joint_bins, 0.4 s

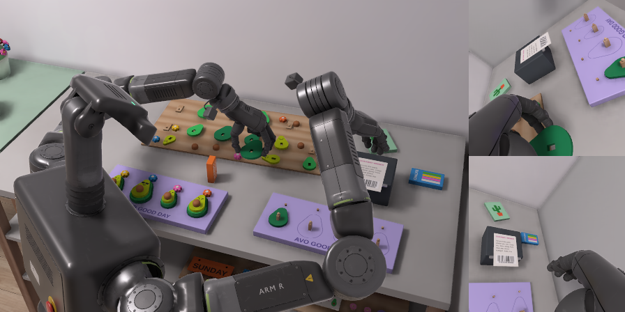R joints 109 29 -62 91 -114 103 -127, 570 -127 277, 0 0 -100, 100 0 0, 96, tips 15 -12 123, 21 106 124, 4 106 125, -13 107 122, -28 104 102. L joints 89 54 -68 102 83 -67 5, 549 196 95, 0 0 -100, -74 67 0, 53, tips 15 -12 124, 23 -80 125, 6 -80 125, -10 -42 56, -22 -42 51. Torso joints 181. Base. Camera -122 -769 1034, 42 65 -63, 83 -56 -3

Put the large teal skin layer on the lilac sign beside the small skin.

128 128 128 128 128 128 128 255 128 128 128 128 128 128 128 128 128 128 128 128 128 128 128 134 81 120 126 97 119 176 102 128 128 128 128 128 128 128 128 128 128 128 128 128 128 128 128 128 128 128
